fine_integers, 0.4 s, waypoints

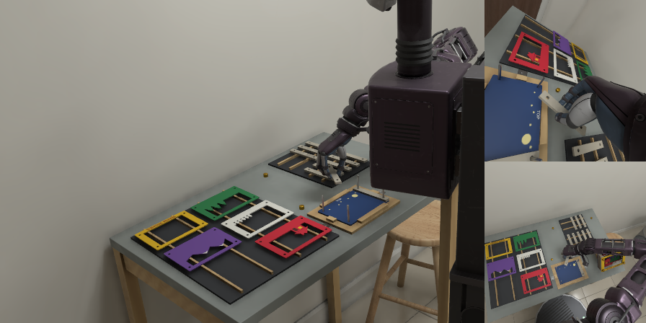R 343 -260 83, -4 4 -100, 74 67 0, 12, tips 12 26 104, 17 50 106, 3 50 105, -11 49 103, -23 47 92. Base. Camera -286 1098 834, 51 -75 -42, -85 -51 -11
34282,-25986,8259,-12604,-28221,-375,1185,1172,2560,10435,1741,5015,10591,287,4993,10508,-1111,4855,10290,-2336,4651,9191,0,0,0

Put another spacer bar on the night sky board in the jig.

31517,-23648,8684,-8169,-29791,-292,0,1105,3709,10059,1689,4320,10365,307,4749,10411,-1011,4454,10090,-2329,4648,9192,62,-100,0
